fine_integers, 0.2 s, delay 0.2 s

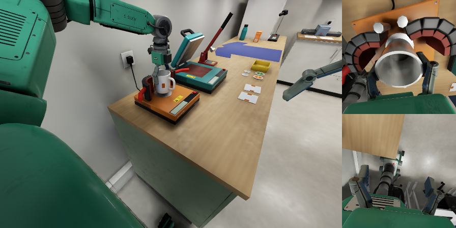R 399 -71 286, 0 0 -100, 0 -100 0, 116. L 554 437 138, 0 0 -100, 100 0 0, 82. Camera 111 54 419, 60 45 -66, 60 -80 0
39936,-7077,28563,31398,0,-31,11600,55448,43663,13753,-22188,-22236,-19,8242

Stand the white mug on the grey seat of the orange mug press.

39915,-7050,28569,31408,-1,-15,11600,55544,43690,13154,-22194,-22246,20,7261
